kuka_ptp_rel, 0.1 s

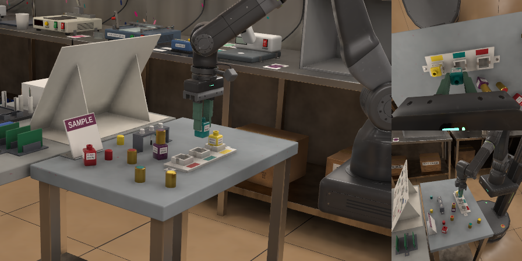R joints -28 33 95 0 52 34, 489 151 890, 0 -1 -100, 11 99 -1, 29. Torso joints 408. Base. Camera -339 1556 1330, 50 -82 -27, -85 -52 4

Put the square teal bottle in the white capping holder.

PTP_REL {A1 -0.37, A2 0.76, A3 0.04, A4 0.12, A5 -0.75, A6 -0.49}
GRIP(19.4)
